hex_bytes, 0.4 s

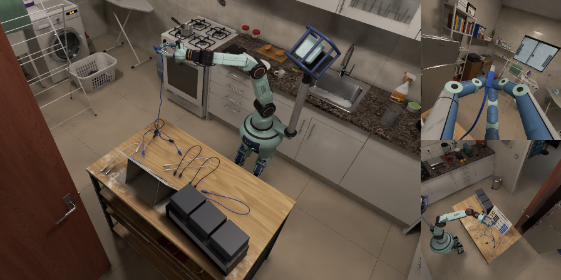R -216 828 1431, -98 3 21, 21 15 96, 6, tips 0 -17 146, 6 6 146, -5 7 143. Base. Camera 1574, 4 72 69, 100 -6 0

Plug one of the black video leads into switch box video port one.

8068027F7800800800FFF8007F480D80C80D8137F380680C800800800
